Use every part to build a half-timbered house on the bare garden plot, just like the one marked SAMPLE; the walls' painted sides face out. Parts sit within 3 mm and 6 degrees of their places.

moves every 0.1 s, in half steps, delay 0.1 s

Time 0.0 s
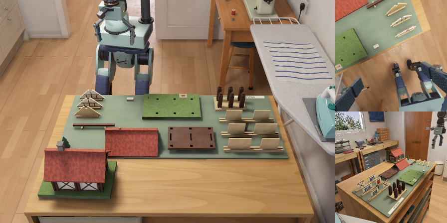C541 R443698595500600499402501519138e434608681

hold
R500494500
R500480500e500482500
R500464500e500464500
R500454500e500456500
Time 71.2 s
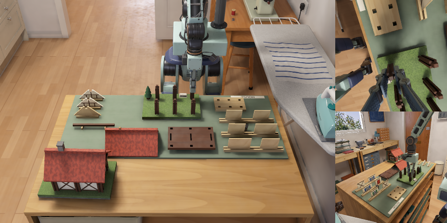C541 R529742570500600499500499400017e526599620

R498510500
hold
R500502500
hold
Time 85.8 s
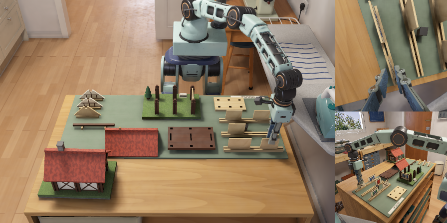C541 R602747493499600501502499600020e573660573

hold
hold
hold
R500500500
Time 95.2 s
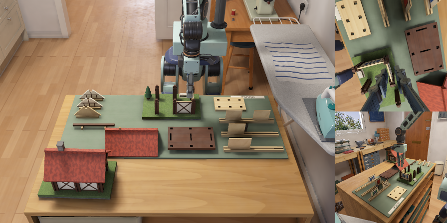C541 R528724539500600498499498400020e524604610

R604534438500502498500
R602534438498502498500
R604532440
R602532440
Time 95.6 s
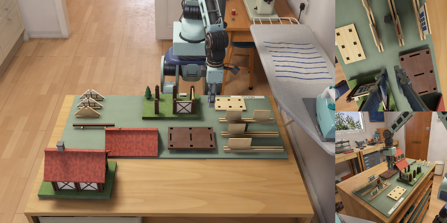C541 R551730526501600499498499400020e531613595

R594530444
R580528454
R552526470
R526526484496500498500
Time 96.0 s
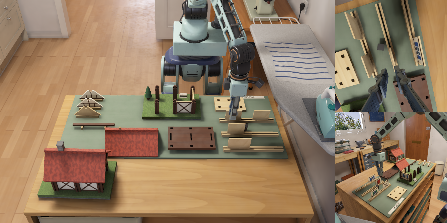C541 R571737515501600499498499400020e540623585

R506516494
hold
hold
hold
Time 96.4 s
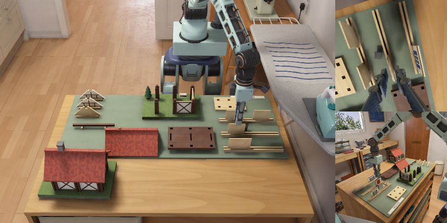C541 R572739515501600498498498400020e540623584

R500510500
R500522500
R500532500
R500536498
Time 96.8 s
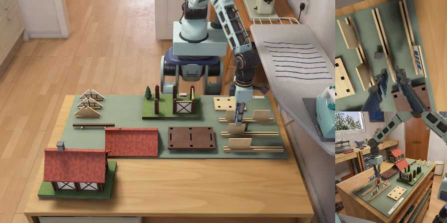C541 R572743515501600497498497400020e540625583

R500530500500500498500
R502520500
R500508500
hold
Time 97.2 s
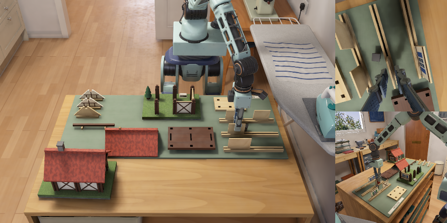C541 R572748515502600498498498400020e540627581

R500500500
hold
R500500500500500500480
hold
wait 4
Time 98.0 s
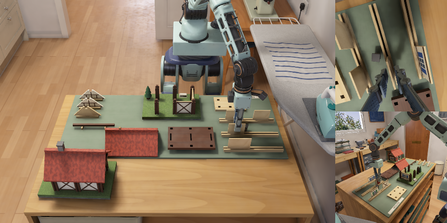C541 R572748514502600497498498400018e540627581

hold
hold
hold
hold
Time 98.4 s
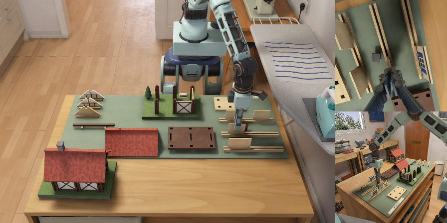C541 R572748515502600498498498400003e540627581

R500486500
R500470500
R496452502
R490440510
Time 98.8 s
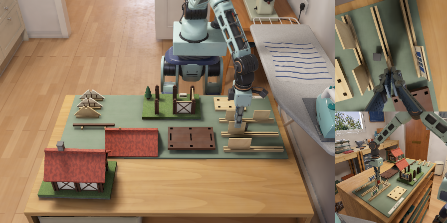C541 R572742515502600497498497400003e540624583

R472428530
R452424554
R434434572502500500500
R422454584
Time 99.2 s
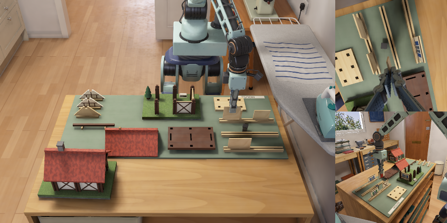C541 R562727525502600497498497400003e534611597

R416470588
R414478592
R414480594
R414480594504498502500
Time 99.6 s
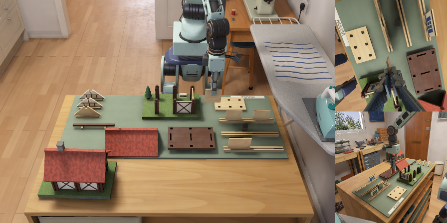C541 R543721544502600497498497400003e528601617

R414480592
R416484590504500500500
R424492584
R434502570
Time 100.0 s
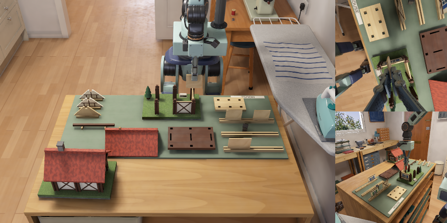C541 R525718563503600498498498400003e529595635

R456514548
R478522522
R492516506
R498506502
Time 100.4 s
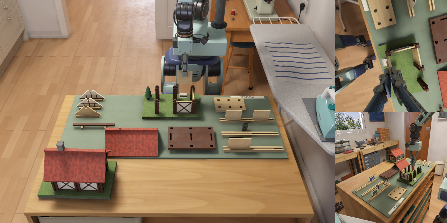C541 R518721570502600499498499400003e529595637

hold
hold
R500504500
R500510500498500502500
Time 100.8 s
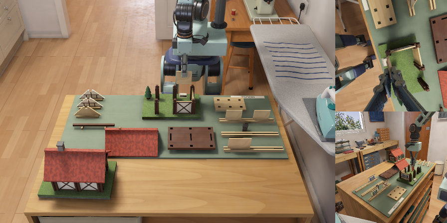C541 R518722570502600499498499400003e529595637

R500518500
R502522500
R500520500
R500514500
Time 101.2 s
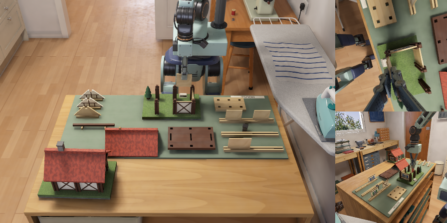C541 R519726570501600498499498400003e528595634

R500508500
hold
hold
hold
R500510500
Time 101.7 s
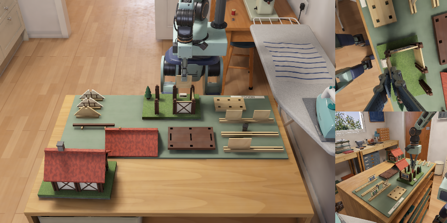C541 R519727570501600498499498400003e527596633

R500526500
R500542498502500500500
R500552498
R500554498
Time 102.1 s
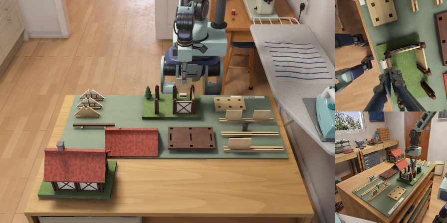C541 R518734570501600499498499400003e524598626

R500548500
R500534502
R500520502
R500510500
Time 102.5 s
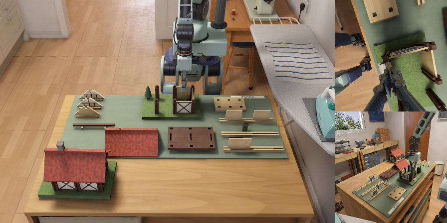C541 R518743570501600499498499400003e521600619

hold
hold
R500502500500500500514
hold
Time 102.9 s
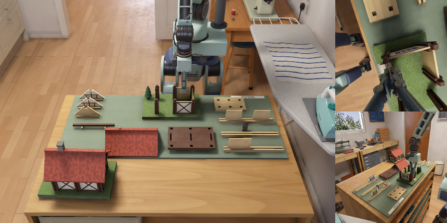C541 R518743570501600499498499400003e521600619

hold
hold
hold
hold
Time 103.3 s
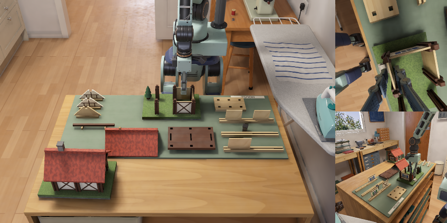C541 R518744570501600499498499400020e521600619

R500484498
R502464498
R506444498
R514434494
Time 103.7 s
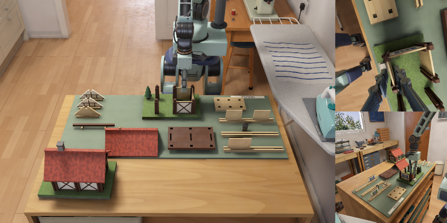C541 R519737569501600499498499400020e523598625

R548448480
R584474464
R604496454
R608508452
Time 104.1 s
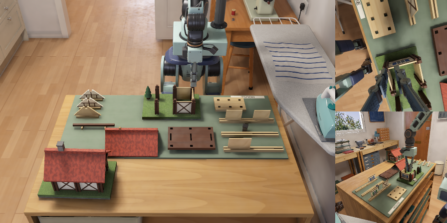C541 R535729563501600499498499400020e528597626

R610512454
R610512454
R610512452
R610514452
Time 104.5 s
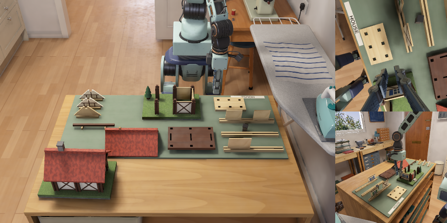C541 R559732553501600499498499400020e533602613

R610514454
R610512452
R608512452
R606512454
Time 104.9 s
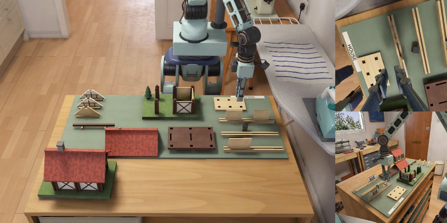C541 R583735543501600500499500400020e543610600

R596512460496500498500
R582512466
R552514476
R526518486
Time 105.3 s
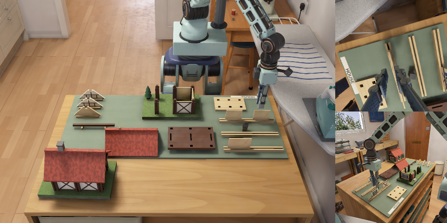C541 R601738536501600499498499400020e553618592

R508512494
R502504500
R500500502500500500500
hold
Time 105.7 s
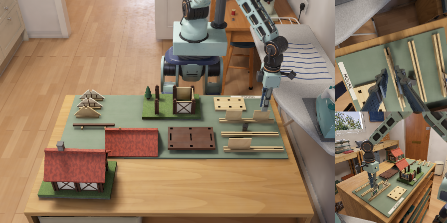C541 R602739536502600498498498400020e554619591

hold
R498510500
R498522500
R500534500
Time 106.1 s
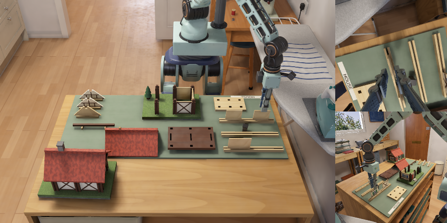C541 R602742536502600498498498400020e554620590

R502536500
R500530500
R500520500
R500510500
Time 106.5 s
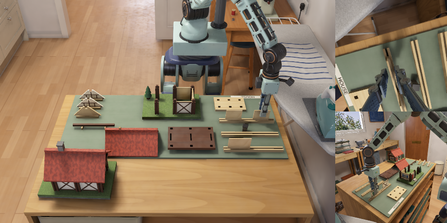C541 R602748536502600498498498400020e555623588

hold
hold
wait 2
R500500500500500500480
hold
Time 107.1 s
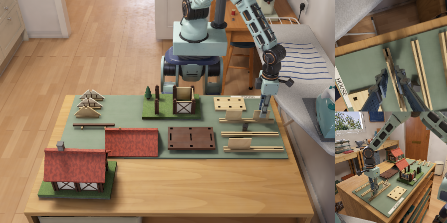C541 R602748536502600498498498400019e555623588

hold
hold
hold
hold
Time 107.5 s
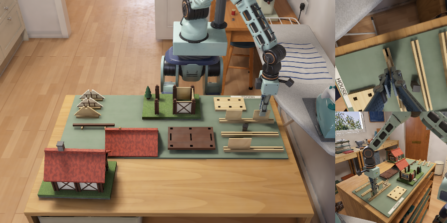C541 R602748536502600498498498400003e555623588

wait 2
R500488500
R500472500
R498456500
R492444502
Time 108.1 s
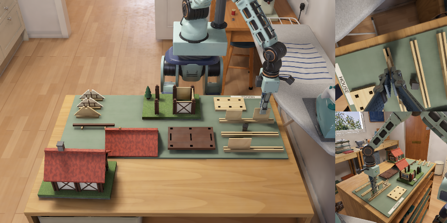C541 R602743536502600498498498400003e554621590

R474428508
R452420516
R424430528
R404448534
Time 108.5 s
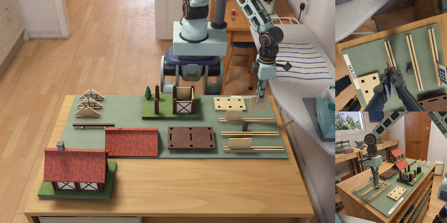C541 R592727539502600498498498400003e546610600

R396470536
R390484538
R386492540
R388494540
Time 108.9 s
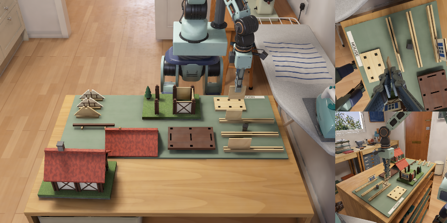C541 R568722547502600498498498400003e535602613

R388494540502500502500
R390494540
R388494540
R388494538
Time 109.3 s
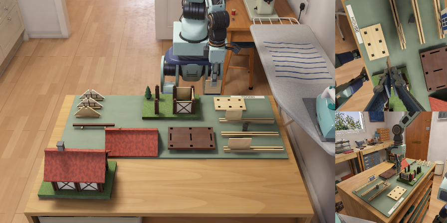C541 R543721555502600498498498400003e530597625

R388494538502500502500
R388496538
R388496538
R392494538
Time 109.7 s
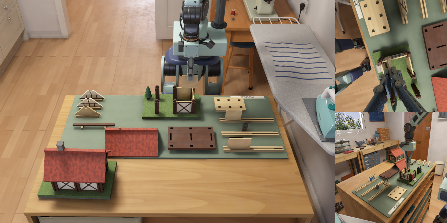C541 R518720563502600499498499400003e527596632

R402496536
R416500530
R442508520
R468514510
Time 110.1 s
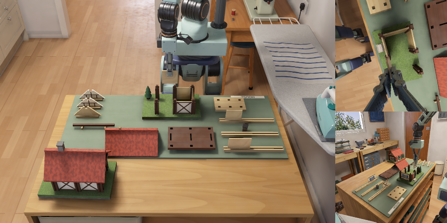C541 R500720569501600499498499400003e524596634

R488510504
hold
hold
hold
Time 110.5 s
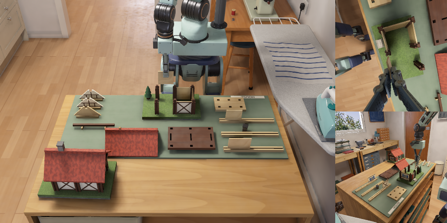C541 R498721570501600499498499400003e524596634

R500504498502498500500
R500510498
R500516498
R500522500
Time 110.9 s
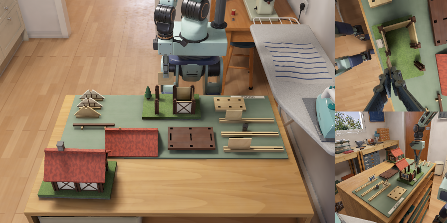C541 R498724570501600500499500400003e523596632

R500520500
R500514500
R500508500
hold
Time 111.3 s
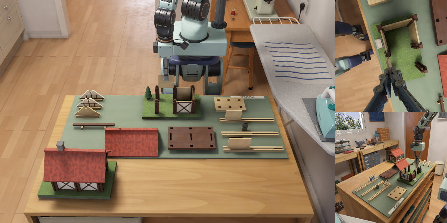C541 R498726570501600499499499400003e522597630

hold
R500500500
R500494502
R500492502
hold
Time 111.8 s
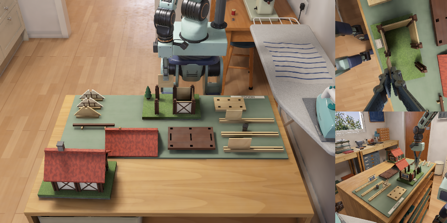C541 R498725570501600500499500400003e522597631

hold
R500500498
hold
hold
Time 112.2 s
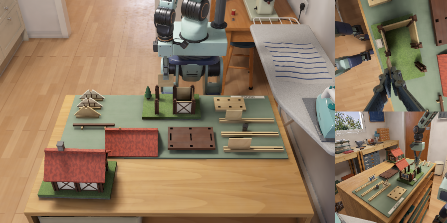C541 R498725570501600500499500400003e522597631

R500500500500500498500
R500502502498500498500
R500508502
R500512500
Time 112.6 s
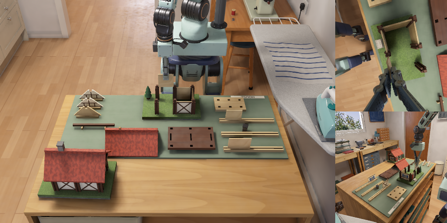C541 R498726570502600499499499400003e522597631

R500510498
R500504500
hold
hold
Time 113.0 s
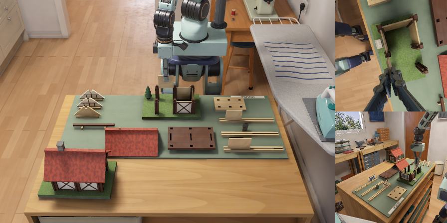C541 R498727570501600499499499400003e521597630

R500512500
R500526500
R500542498500500502500
R500552500
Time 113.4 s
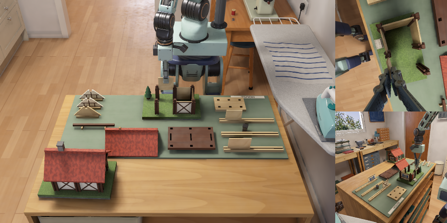C541 R498732570501600499499499400003e519598626

R500554500
R500548500
R500534500
R502522500
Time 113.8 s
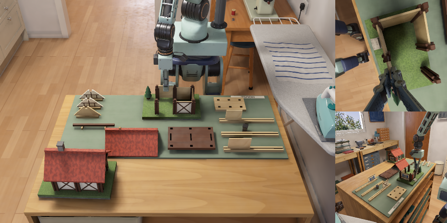C541 R498743570501600499499499400003e515602619

hold
R500502500
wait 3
R500502500500500500514
hold
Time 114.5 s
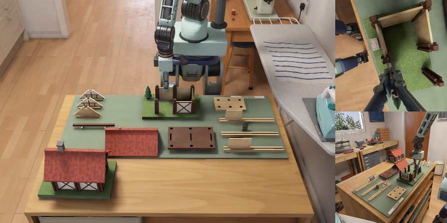C541 R498743570501600499499499400003e515602618

hold
hold
hold
hold
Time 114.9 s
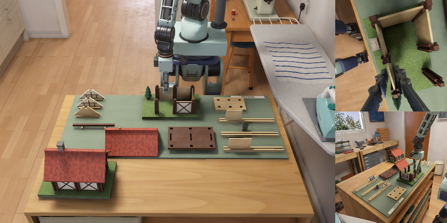C541 R498744570501600499499499400020e515602618

hold
R500484500
R500466500
R502448500
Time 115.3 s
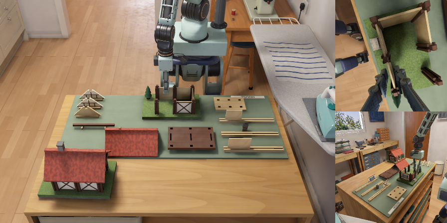C541 R498740570501600499499499400020e516601621

R508434496
R534434482
R562446470
R586474458
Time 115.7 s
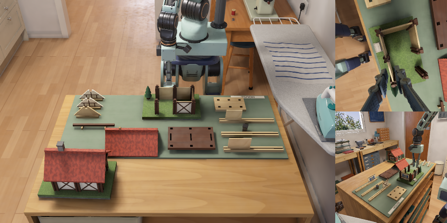C541 R506727566500600499499499400020e523597629

R598500452
R604514450
R602514448498502498500
R602514450
